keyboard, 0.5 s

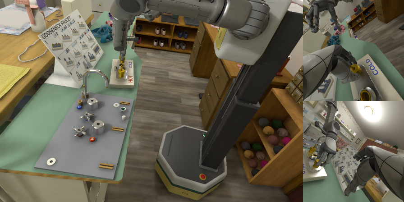R -132 448 1217, -40 79 -47, -52 -62 -59, 104, tips 9 -10 133, 25 112 135, 6 113 135, -11 113 131. L -109 559 1028, -1 100 0, 9 0 -100, 29, tips 15 -27 134, 26 -73 135, 6 -74 135, -11 -47 60. Base. Camera 1479, 8 66 75, 99 -12 0

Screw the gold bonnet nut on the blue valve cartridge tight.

L> a1 e47 x15 thumb -1 -1 0
